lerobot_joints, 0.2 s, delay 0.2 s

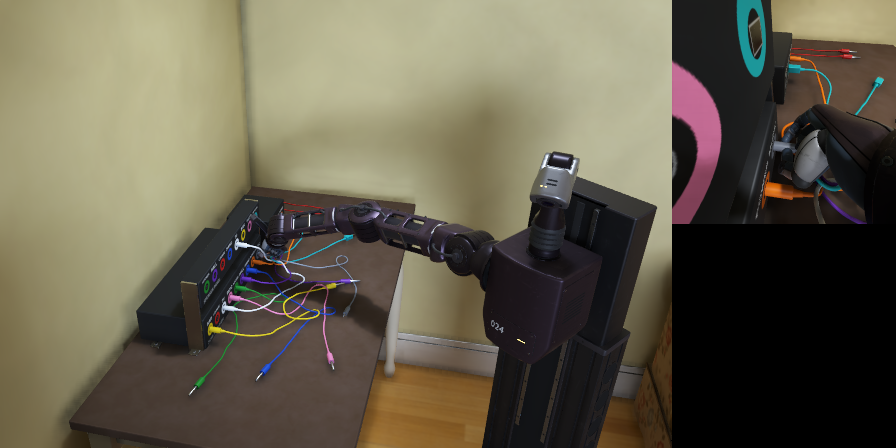R joints 12 84 -36 36 66 -54 134, 210 -816 37, 40 -44 -80, -88 -42 -20, 0, tips 9 33 88, 15 51 94, 6 38 52, -9 36 47, -19 35 43. Torso joints 576. Base. Camera 1089 593 1054, -56 -67 -48, -77 63 1
{"j1.pos": 11.7, "j2.pos": 84.3, "j3.pos": -35.5, "j4.pos": 35.7, "j5.pos": 65.5, "j6.pos": -53.7, "j7.pos": 134.4, "grip.pos": 0, "thumb_x.pos": 8.5, "thumb_y.pos": 33.0, "thumb_z.pos": 87.9, "index_x.pos": 14.7, "index_y.pos": 50.7, "index_z.pos": 93.8, "middle_x.pos": 5.8, "middle_y.pos": 37.7, "middle_z.pos": 52.3, "ring_x.pos": -8.7, "ring_y.pos": 36.4, "ring_z.pos": 47.3, "little_x.pos": -18.6, "little_y.pos": 34.8, "little_z.pos": 42.8, "t1.pos": 576.3, "forward.pos": 0.0, "left.pos": 0.0, "turn_left.pos": 0.0}

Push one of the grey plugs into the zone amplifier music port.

{"j1.pos": 5.6, "j2.pos": 86.6, "j3.pos": -36.3, "j4.pos": 37.6, "j5.pos": 72.5, "j6.pos": -48.3, "j7.pos": 132.3, "grip.pos": 0, "thumb_x.pos": 19.0, "thumb_y.pos": 55.6, "thumb_z.pos": 72.3, "index_x.pos": 22.0, "index_y.pos": 21.6, "index_z.pos": 69.3, "middle_x.pos": 5.7, "middle_y.pos": 37.7, "middle_z.pos": 52.2, "ring_x.pos": -8.8, "ring_y.pos": 36.0, "ring_z.pos": 46.5, "little_x.pos": -18.2, "little_y.pos": 34.9, "little_z.pos": 42.6, "t1.pos": 576.3, "forward.pos": 0.2, "left.pos": -0.3, "turn_left.pos": 0.0}
